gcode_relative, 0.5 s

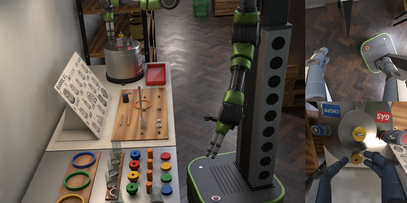R 574 -496 256, 0 7 -100, 2 100 7, 35, tips 0 -27 145, 12 26 146, -12 25 146. L 240 339 12, 21 -27 -94, -52 -84 12, 126, tips 0 75 145, 12 -74 147, -12 -74 147. Base. Camera 670 1498 868, -14 -87 -47, -98 19 -6

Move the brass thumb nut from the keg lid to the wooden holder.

T1 G91 G1 X0.0 Y0.0 Z0.0 A0.0 B0.0 C0.0 S17.7
T1 M100 (thumb) 0.0 6.5 0.3
T1 M100 (index) 0.0 -3.2 0.0
T1 M100 (middle) 0.0 -3.5 0.0
